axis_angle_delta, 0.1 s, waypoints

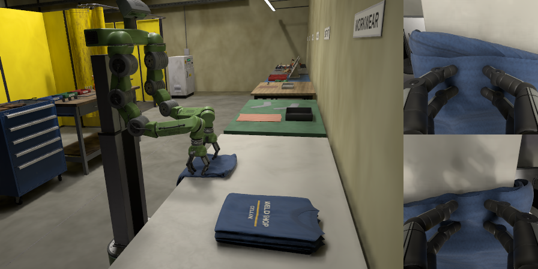R 430 -175 823, 0 1 -100, -100 2 0, 37, tips 18 -26 147, 18 27 147, -18 27 147, -18 -24 146. L 435 44 823, 0 0 -100, 100 -1 0, 36, tips 19 24 147, 18 -27 147, -18 -27 147, -18 24 146. Base. Camera 872 -1580 1448, -27 92 -28, 96 27 -5

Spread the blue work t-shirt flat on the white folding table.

right position: 1.7 0.0 -0.2; rotation: -0.83 -0.06 -0.56 0.1; gripper: 3.7; thumb: 0.0 0.0 0.0; index: 0.0 0.0 0.0; middle: 0.0 0.0 0.0; ring: 0.0 -0.2 0.1
left position: 1.7 0.0 -0.2; rotation: -0.12 -0.40 0.91 0.7; gripper: 3.7; thumb: 0.0 0.1 0.0; index: 0.0 0.1 0.0; middle: 0.0 0.1 0.0; ring: 0.0 0.0 0.0
base: 0.0 0.1 0.0
